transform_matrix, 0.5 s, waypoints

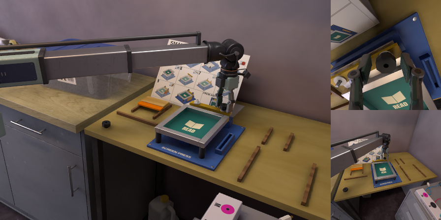R 719 -691 91, 0 0 -100, -47 -88 0, 51. Base. Camera -400 -1052 644, 78 44 -45, 51 -86 4
matrix: 0.882 -0.471 0.001 0.719 -0.471 -0.882 -0.002 -0.691 0.002 0.001 -1.000 0.091; gripper: 0.051
base: 0.000 0.000 0.000

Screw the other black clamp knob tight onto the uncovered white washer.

matrix: 0.990 -0.142 0.002 0.691 -0.142 -0.990 -0.002 -0.652 0.002 0.001 -1.000 0.124
